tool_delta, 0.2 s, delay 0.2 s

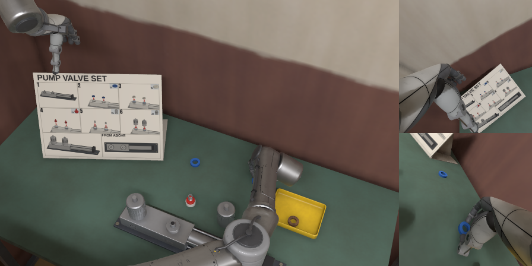R 181 1224 823, -1 100 1, -36 -1 93, 18, tips 16 26 122, 18 74 123, 7 47 75, -11 43 67. L -357 746 905, 0 100 0, -14 0 -99, 104, tips 9 10 133, 25 -112 135, 6 -113 135, -11 -113 131. Camera 1227, -1 76 65, 100 1 0

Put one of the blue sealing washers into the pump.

R500500499500499508511t499493500i499507500m500500503r500500503 L500500500500500500500
